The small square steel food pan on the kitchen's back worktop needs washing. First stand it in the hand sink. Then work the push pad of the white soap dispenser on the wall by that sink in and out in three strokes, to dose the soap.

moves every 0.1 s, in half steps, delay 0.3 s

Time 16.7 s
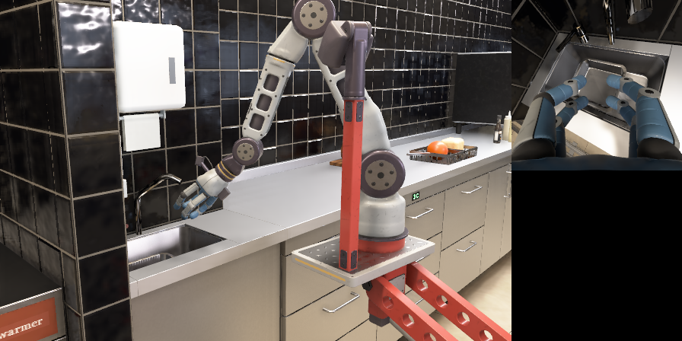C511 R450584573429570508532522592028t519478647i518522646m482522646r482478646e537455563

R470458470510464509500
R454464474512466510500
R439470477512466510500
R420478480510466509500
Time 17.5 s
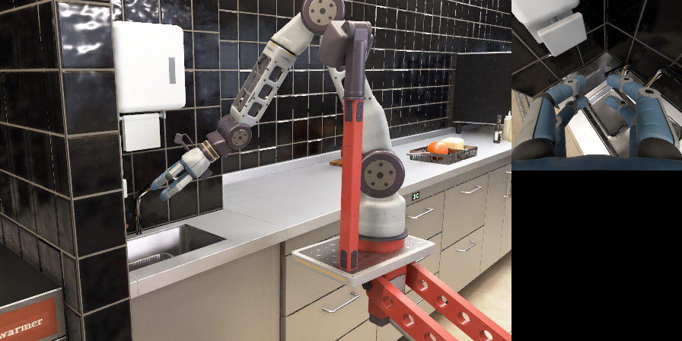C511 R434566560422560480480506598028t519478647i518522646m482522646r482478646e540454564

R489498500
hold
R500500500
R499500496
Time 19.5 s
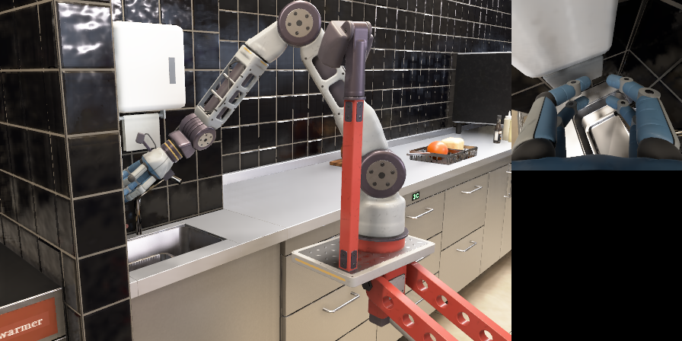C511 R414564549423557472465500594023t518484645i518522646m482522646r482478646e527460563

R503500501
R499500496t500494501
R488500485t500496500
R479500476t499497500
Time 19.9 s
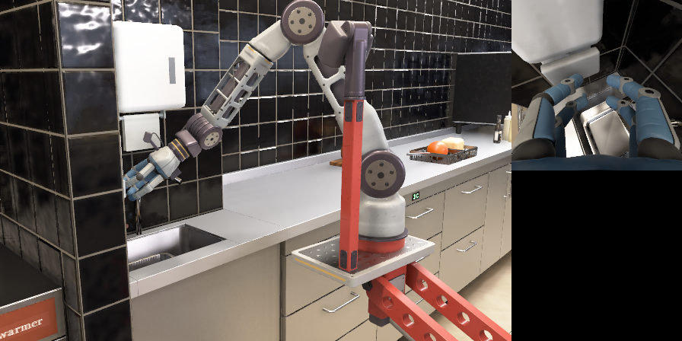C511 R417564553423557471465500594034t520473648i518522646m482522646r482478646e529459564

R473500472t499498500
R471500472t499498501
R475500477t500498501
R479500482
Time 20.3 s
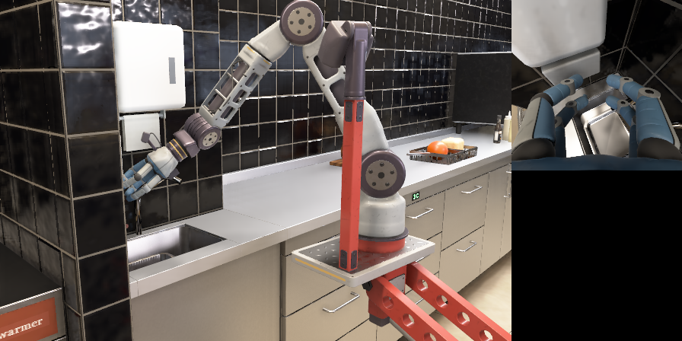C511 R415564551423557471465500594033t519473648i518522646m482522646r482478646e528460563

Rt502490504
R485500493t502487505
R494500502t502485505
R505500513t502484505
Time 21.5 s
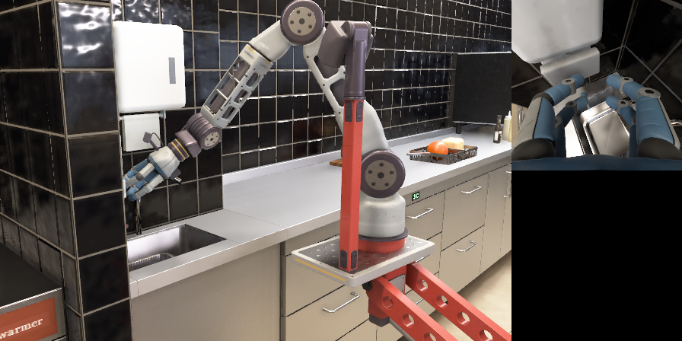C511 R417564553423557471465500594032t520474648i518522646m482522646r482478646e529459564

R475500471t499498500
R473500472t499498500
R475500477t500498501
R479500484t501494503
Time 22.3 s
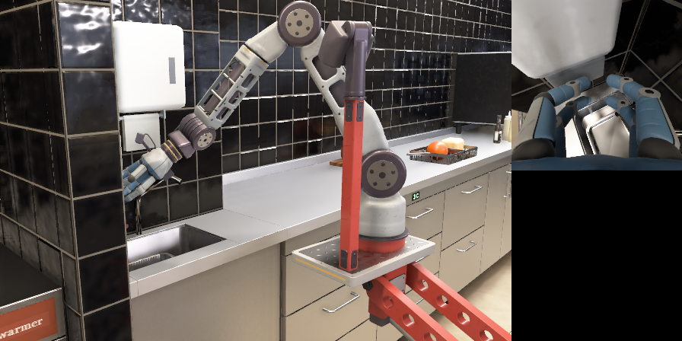C511 R413564548423557471465500594022t517484643i518522646m482522646r482478646e527461562

Rt503482506
Rt503481507
Rt503480507
Rt504478507
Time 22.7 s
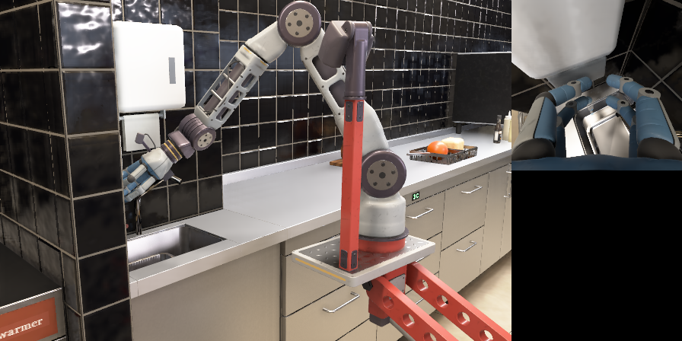C511 R413564547423557471465500594020t517486643i518522646m482522646r482478646e527461562

hold
R491500499t505477506
R508500516t505476506
R531498533t504474505i500503500m500503500r500497500
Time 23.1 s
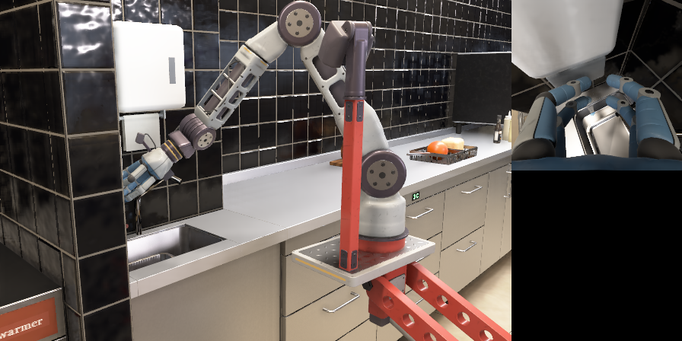C511 R413564548423557471465500594021t517485644i518522646m482522646r482478646e527461562

R558496549t502473502i500506500m500506500r500493500
R576492551t502475499i500509500m500509500r500491500
R590486538t499489497i500511500m500511500r500489500
R596478525t497504498i500511500m500511500r500489500
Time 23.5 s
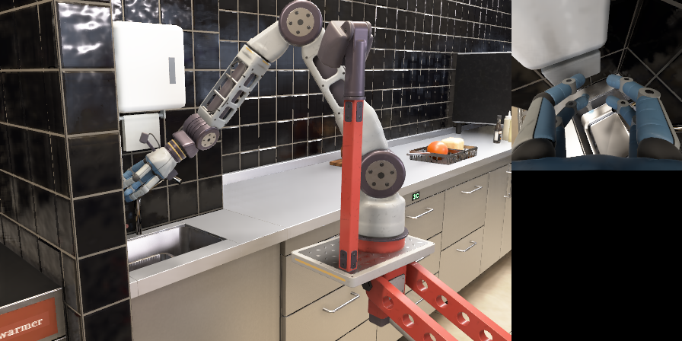C511 R416564552423557471465500594034t521472648i518523646m482523647r482478646e529459564

R597474514t497506499i500511500m500512500r500488500
R584476508t498503500i500510500m500510500r500490500
R563482505i500506500m500506500
R539492503t499500500
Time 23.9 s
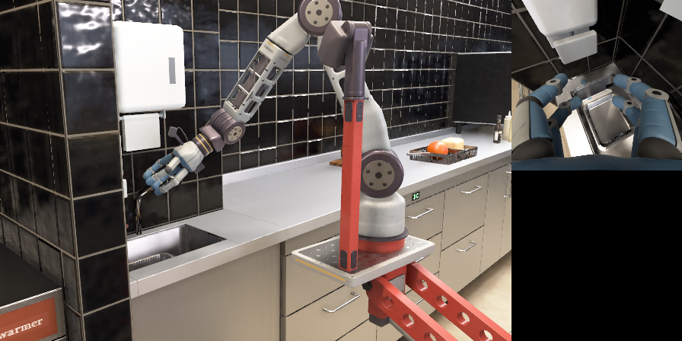C511 R435561560423557471465500594066t521452647i518534646m482534647r482466646e543453566

R517496500r500499500
hold
hold
hold
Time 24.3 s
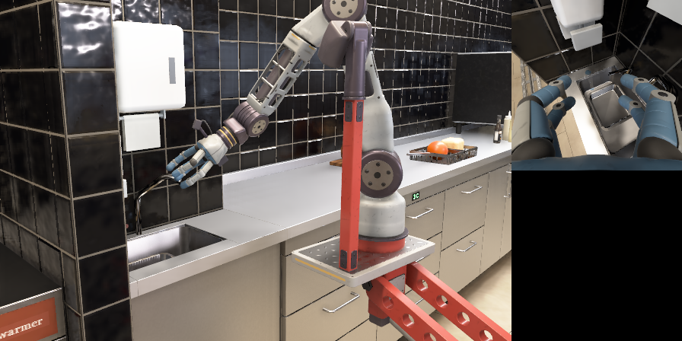C511 R449557561423557472465500594072t519455647i518543646m482543647r482456646e557449565

hold
hold
hold
hold
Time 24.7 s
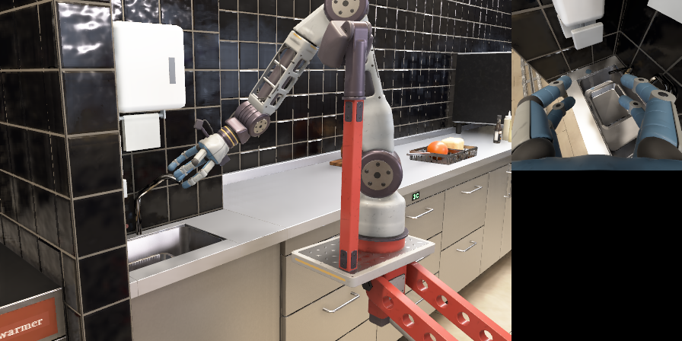C511 R449557561423557472465500594071t518456647i518543646m482543647r482456646e557449565

hold
hold
hold
hold
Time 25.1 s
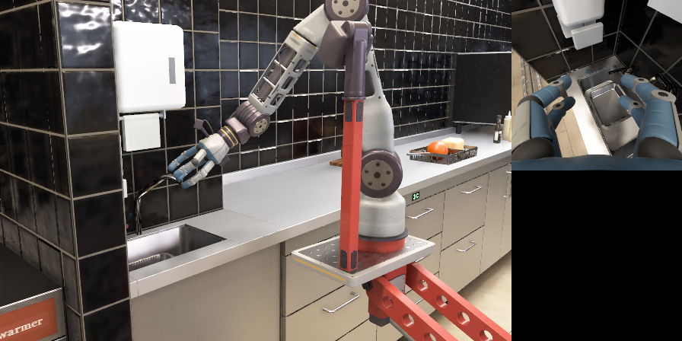C511 R449557561423557472465500594071t518456647i518543646m482543647r482456646e557449565

hold
hold
hold
hold
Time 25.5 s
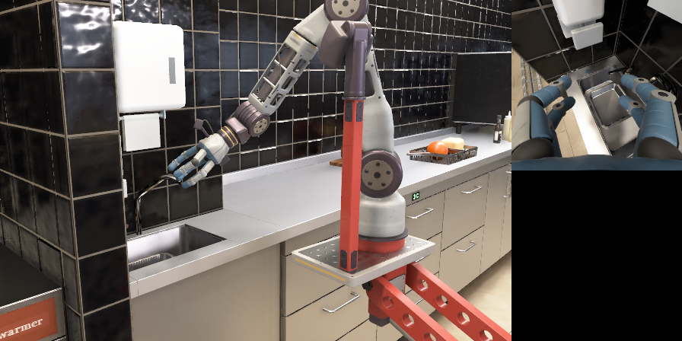C511 R449557561423557472465500594071t518456647i518543646m482543647r482456646e557449565

hold
hold
hold
hold
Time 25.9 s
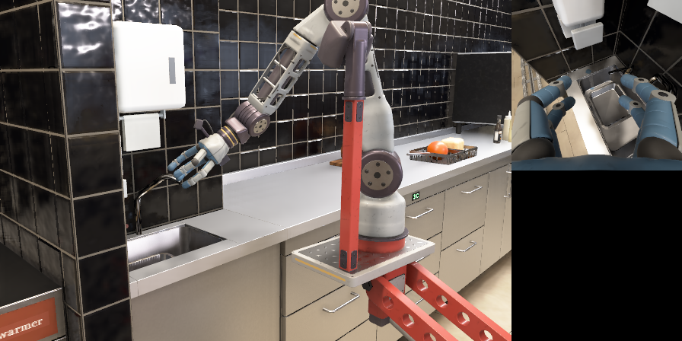C511 R449557561423557472465500594071t518456647i518543646m482543647r482456646e557449565

hold
hold
hold
hold
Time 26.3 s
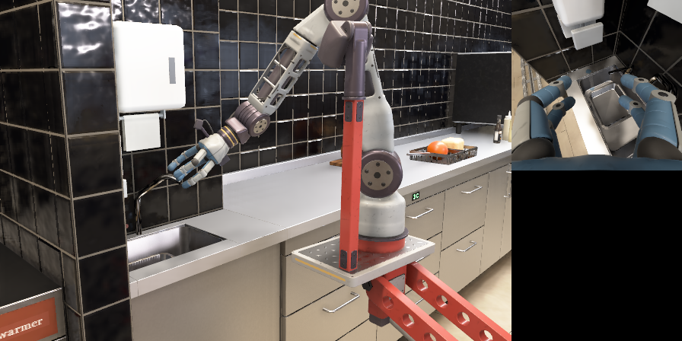C511 R449557561423557472465500594071t518456647i518543646m482543647r482456646e557449565

done
